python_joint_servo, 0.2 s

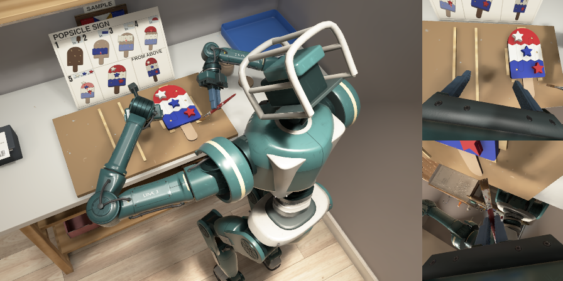R joints 64 19 -64 80 -51 102 54, 351 6 127, -79 44 -42, -11 -78 -61, 11. L joints 60 73 -48 130 -103 80 30, 429 255 148, 46 -20 -87, -41 -91 0, 93. Torso joints 363. Base. Camera -318 565 1158, 44 -36 -82, -59 -81 4
right.servo_j([1.122, 0.327, -1.121, 1.398, -0.886, 1.776, 0.947])
right.gripper.move(0.011)
left.servo_j([1.055, 1.268, -0.844, 2.273, -1.804, 1.389, 0.524])
left.gripper.move(0.093)
torso.move(0.363)
base.move(0.000, 0.000, 0.000)

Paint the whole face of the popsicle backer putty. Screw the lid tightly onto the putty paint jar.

right.servo_j([1.195, 0.464, -1.149, 1.636, -1.050, 1.684, 1.062])
right.gripper.move(0.000)
left.servo_j([1.054, 1.269, -0.844, 2.273, -1.804, 1.388, 0.523])
